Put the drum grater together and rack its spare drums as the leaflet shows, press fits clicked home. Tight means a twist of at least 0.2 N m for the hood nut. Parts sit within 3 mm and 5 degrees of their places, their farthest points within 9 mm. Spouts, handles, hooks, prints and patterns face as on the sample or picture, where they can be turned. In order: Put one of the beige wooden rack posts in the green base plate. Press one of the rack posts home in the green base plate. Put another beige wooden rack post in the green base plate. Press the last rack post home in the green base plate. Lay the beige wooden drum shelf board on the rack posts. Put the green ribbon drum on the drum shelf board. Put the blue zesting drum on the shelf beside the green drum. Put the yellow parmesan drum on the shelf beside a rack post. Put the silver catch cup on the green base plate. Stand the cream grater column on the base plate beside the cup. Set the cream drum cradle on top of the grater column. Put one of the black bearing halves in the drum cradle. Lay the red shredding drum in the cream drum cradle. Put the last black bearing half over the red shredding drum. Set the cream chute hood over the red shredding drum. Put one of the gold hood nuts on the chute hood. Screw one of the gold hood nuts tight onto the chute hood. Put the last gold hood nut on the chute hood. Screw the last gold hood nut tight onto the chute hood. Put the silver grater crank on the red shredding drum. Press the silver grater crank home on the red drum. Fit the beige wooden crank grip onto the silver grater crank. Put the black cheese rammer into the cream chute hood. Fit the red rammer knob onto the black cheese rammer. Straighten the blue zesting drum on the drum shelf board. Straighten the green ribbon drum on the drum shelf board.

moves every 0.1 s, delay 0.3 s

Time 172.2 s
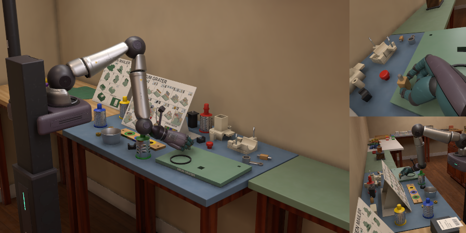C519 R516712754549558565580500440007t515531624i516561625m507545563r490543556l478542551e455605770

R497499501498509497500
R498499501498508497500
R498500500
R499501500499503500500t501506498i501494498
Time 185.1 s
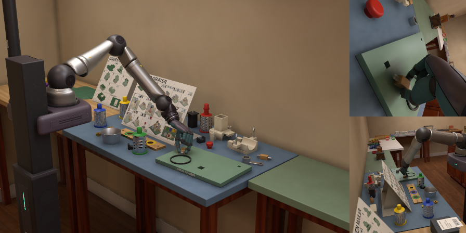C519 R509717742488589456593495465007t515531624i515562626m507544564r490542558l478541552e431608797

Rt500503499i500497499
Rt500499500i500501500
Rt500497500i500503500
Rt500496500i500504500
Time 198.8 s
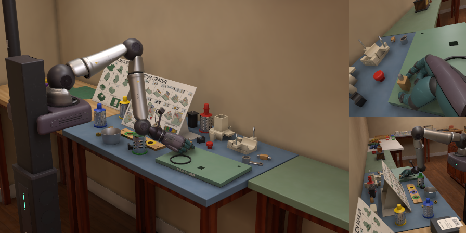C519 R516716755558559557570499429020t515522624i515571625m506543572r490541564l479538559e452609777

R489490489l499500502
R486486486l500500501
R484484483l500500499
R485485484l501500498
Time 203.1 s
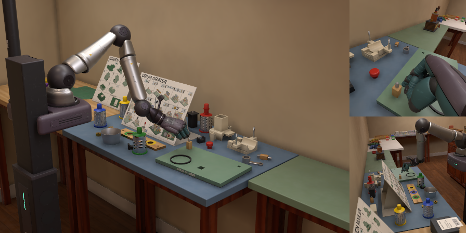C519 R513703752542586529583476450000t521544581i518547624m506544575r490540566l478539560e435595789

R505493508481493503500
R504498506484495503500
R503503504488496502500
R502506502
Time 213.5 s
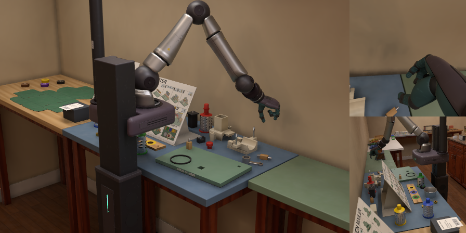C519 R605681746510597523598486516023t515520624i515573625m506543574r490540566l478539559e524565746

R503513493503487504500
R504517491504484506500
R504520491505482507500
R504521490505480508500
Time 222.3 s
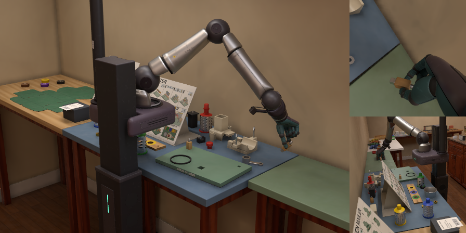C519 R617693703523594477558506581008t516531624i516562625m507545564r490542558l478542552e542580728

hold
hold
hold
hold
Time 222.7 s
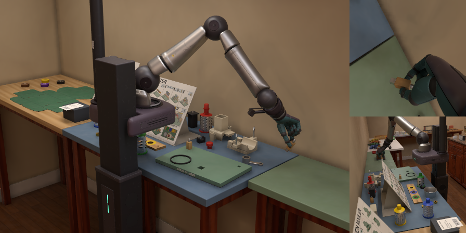C519 R619691699530591471560506580007t516531624i516562625m507545564r490542558l478542552e540578727

B498504500
B495512500
B492525500
B488537500
B484547501
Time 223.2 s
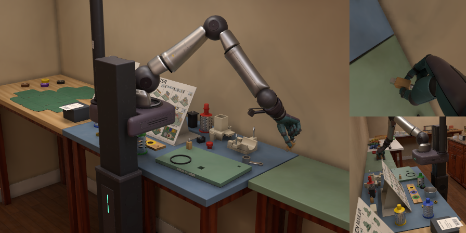C519 R618691700530591471560506580007t516531624i516562625m507545564r490542558l478542552e538578728

B481555501
B479560501
B478562500
B478562500
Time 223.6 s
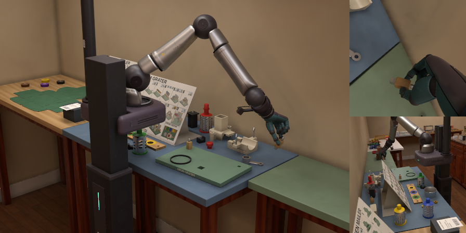C519 R603690708530591471560506580007t516531624i516562625m507545564r490542558l478542552e521577737

B480560500
B482554501
B484546501
B487537501
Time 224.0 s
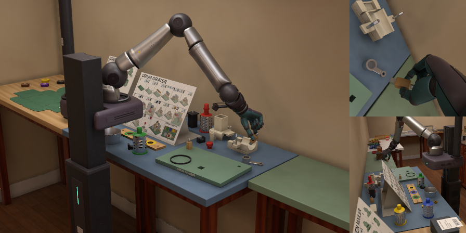C519 R578690720530591471560506580007t516531624i516562625m507545564r490542558l478542552e496578750

R500500498501500500500 B491526500
B495513500
hold
hold
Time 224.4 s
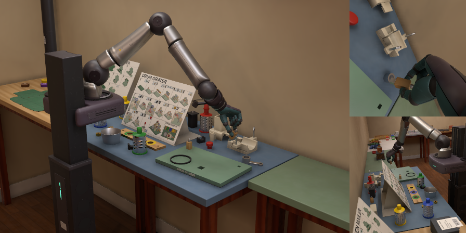C519 R560690730530591471559506580007t516531624i516562625m507545564r490542558l478542552e481578758

hold
hold
hold
R499500497499500498500
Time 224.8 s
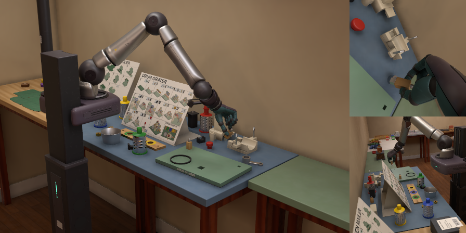C519 R559691730530591471559506580007t516531624i516562625m507545564r490542558l478542552e480578757

R501503493497501496500
R503508487495502492500
R504511482492502488500
R506515477490503484500
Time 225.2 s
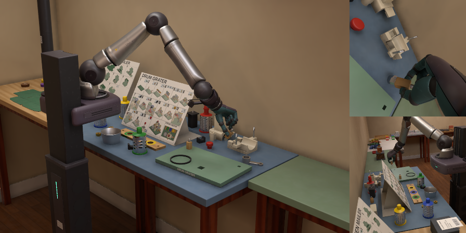C519 R559691730531590471560505580007t516531624i516562625m507545564r490542558l478542552e480578757

R507517473488504482500
R507519471488504481500
R508518470487504481500t501506499
R507518471487504482500t502508498i501492498
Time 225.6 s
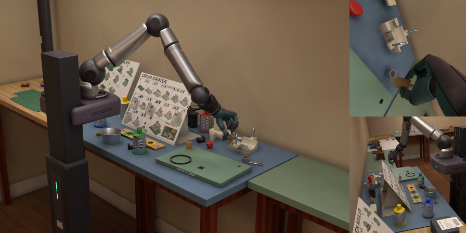C519 R561694724542583462562504578007t516531624i516562625m507545564r490542558l478542552e483581755

R507519474488504484500t501507498
R505519480491503487500t501509498i501491498r500500499
R503518487494502491500t500510497i501490497m500500499l501500499
R501515493t500506498i501493498
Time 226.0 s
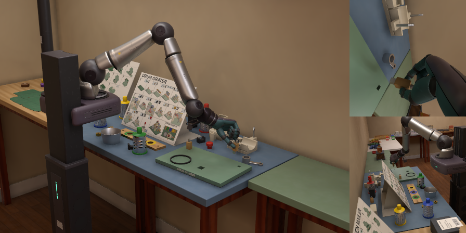C519 R565700714555567450566502575007t516531624i516562625m507545564r490542558l478542552e489593758

R499511497
Ri501494498m500500501l500500501
Rr500500501
hold
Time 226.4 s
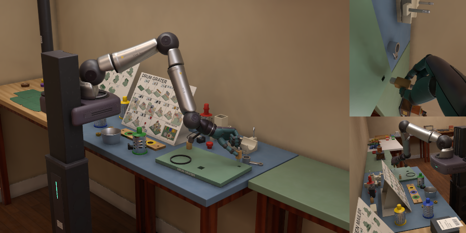C519 R566706709560558444568500573007t516531624i515561625m507545564r490542557l479542552e492601758

hold
hold
hold
R500499500
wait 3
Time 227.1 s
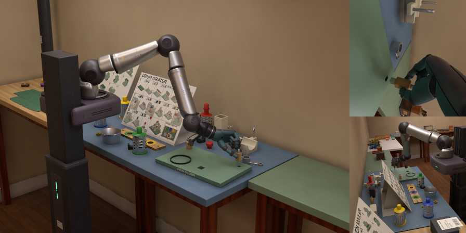C519 R566707709560558444568500573008t516531624i516562625m507545565r490542558l478542553e493602758

hold
R499500500500499500500
R499501500
R499503499500499501500
R500505499500499501500
R500506500500498501500
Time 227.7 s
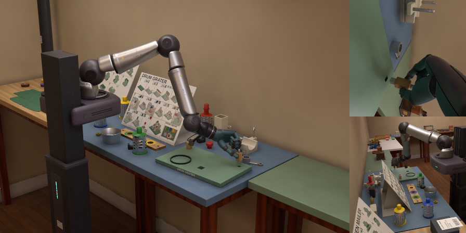C519 R567707709560558445568500574008t516531624i516562625m507545565r490542558l478542553e493602758

R500506500
R499506500
R499506500
R499507500
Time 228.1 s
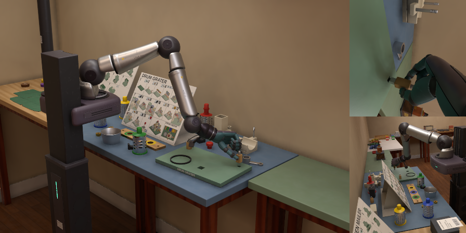C519 R567709709560558446566501575008t516531624i516562625m507545565r490542558l478542553e493603757

R499507500
R499507499
R498506499
R498505500
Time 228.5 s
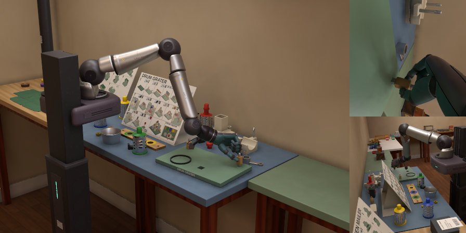C519 R567712709560559446566501575008t516531624i516562625m507545565r490542558l478542553e494606757

R498503500
Rt500506499i501493498
Rt501508499i502491498
Rt501509498i501490497m500500499r499501499l500500499
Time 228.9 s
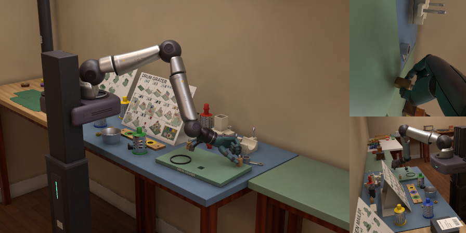C519 R567714709561558446566501575007t515531624i515562625m507545565r490542558l478542553e494607756

Rt502511497i502488496
R499499500t502512497i502487496r500501498
Rt502512496m500500499
hold
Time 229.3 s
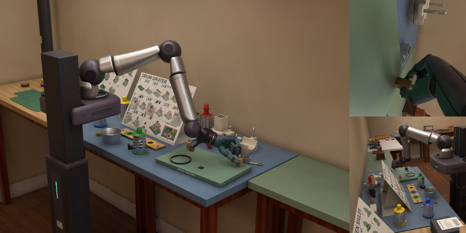C519 R567714709561558446566501575007t515531624i515562625m507545564r490543557l478542552e494607756

Rl500500499
hold
hold
R499499499t501508498i501492498
Rt500502500i500498500
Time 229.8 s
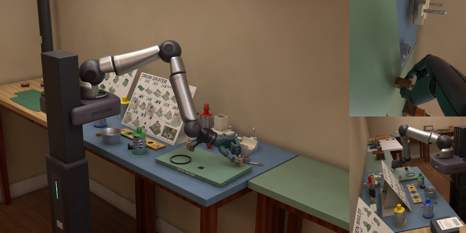C519 R567714709560558446566501575007t515532624i515561625m507545563r490543556l478542551e494607756

Rt500498500i500501500
Rt500496500i500503500
Rt500493500i500507500m500500501r500499501l500500501
Rt500493500i500508499m500498504r500498504l501498503
Rt501496500i500505499m500499507l500499504
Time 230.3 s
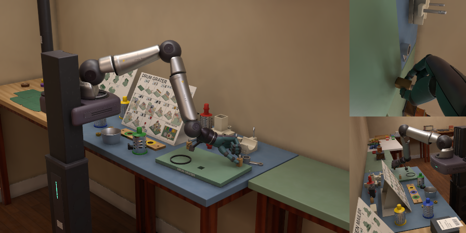C519 R567714709560559446566501575009t515530624i515563626m507545563r490543556l478542551e494607756

Ri500502500m500499507r500498507l501498506
Rm499500506r500499505
Rm499500504r500500504l501499504
R498499501r500500502
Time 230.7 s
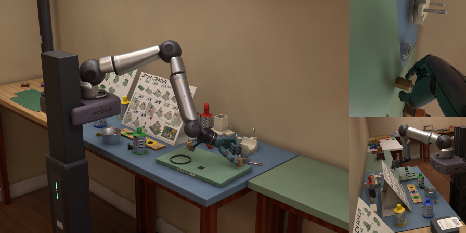C519 R567714709560559446566501575019t515523624i515570625m507543568r490541560l478540554e494607756

R497497502m500501502r500500502l500500502
R494495504
R491491507m500500501
R487489510
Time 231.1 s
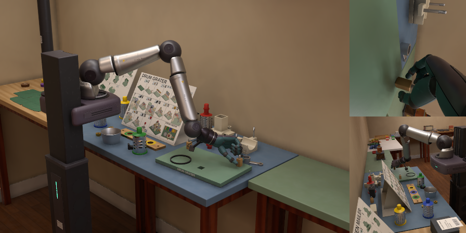C519 R567714709560559446566501575019t515523624i515571626m506543573r490540565l479539559e494607756

R486487512
R486487512
R489490509
R492492506
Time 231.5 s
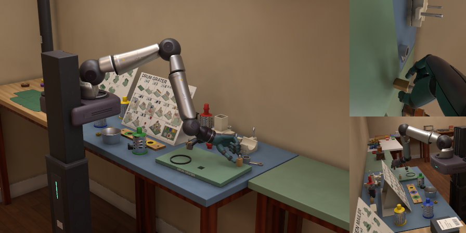C519 R565711711560558446566501575019t515523624i515571626m506543574r490540566l478539560e493603759

hold
hold
hold
hold
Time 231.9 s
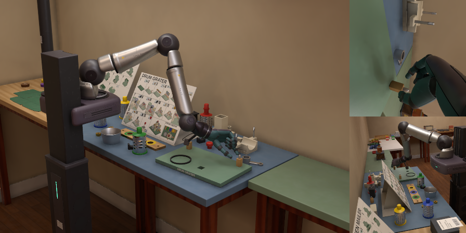C519 R561708714560558446566501575019t515523624i515571626m506543574r490540566l478539560e492600761

Rt507503501i499506500m500500502
Rt533520496i500523499m499504521r500497508l500500502
Rt549539482i504549489m497539549r497515541l499502521
Rt543556465i508557479m497592537r493562553l490531543
Rt513560456i508544477m499600507r493597527l483568533
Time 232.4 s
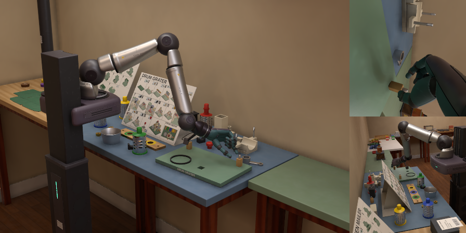C519 R561708714560558446566501575018t527528625i515579626m506543580r490539568l478539560e492600761

Rt491545465i508524482r495589490l482579503
Rt491521482i505510491l487553483
Rt493506497i501498502m501501498l496521485
Rt497491508i493472521m500474513r500490508l499501498
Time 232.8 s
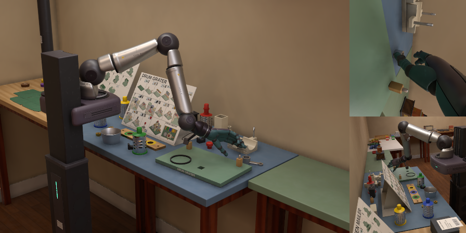C519 R561708714560558446566501575031t566595580i524638603m504644612r483628612l463600601e492600761

Rt490477513i491439529m500423511r503444521l504472516
Rt480463510i493420519m501404474r506407497l513432507
Rt468455498i498437505m502429453r507416456l518425476
Rt475466493i500468498r505455447l513449459
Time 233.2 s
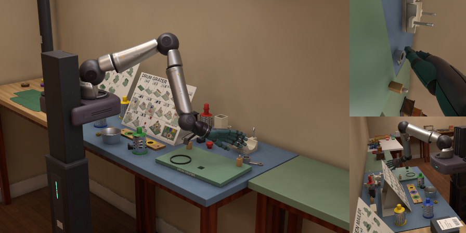C519 R561708714560558446566501575007t556592585i519614621m504615623r483624613l460613593e492600761

Rl507485466
Rt492492497i500496499m501499495l503499487
Rt496498498l501501495
R499498500502501500500t497498499i500496499
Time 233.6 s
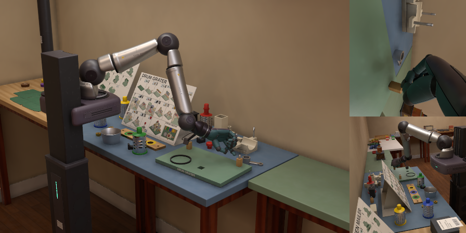C519 R561708714560558446566501575000t526547583i517553626m506544577r490540568l477538565e492600761

R499497500503502500500m500500499
R499494500507504501500
R499492499511506502500i500499500
R499489499516508502500
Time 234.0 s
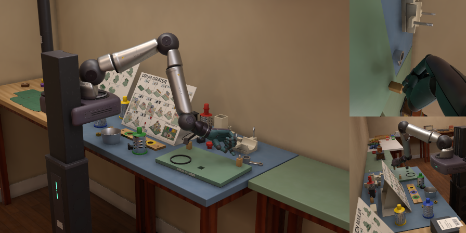C519 R561708714560559446567500574000t522545581i517549625m507543575r490540566l478539560e492600761

R500487499518509502500
R500486498520510503500
R500486498520510503500
R500487498520510503500
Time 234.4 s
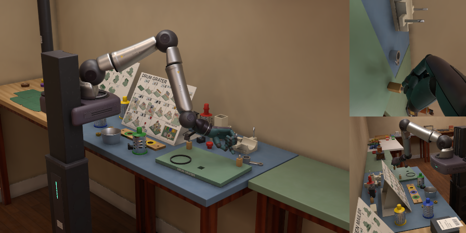C519 R561706714555568451572491568000t521544581i517547624m506543574r490540566l478539560e490595756

R501488497520510503500
R502490495520510503500
R503492493520510503500
R505494492520510503500
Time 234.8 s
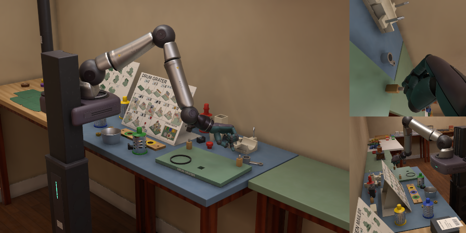C519 R562702714547580462580479556000t521544581i517547624m506543574r490540566l478539560e487589749

R506496491520510503500
R506497490520510503500
R506498490520510503500
R506497490520510503500
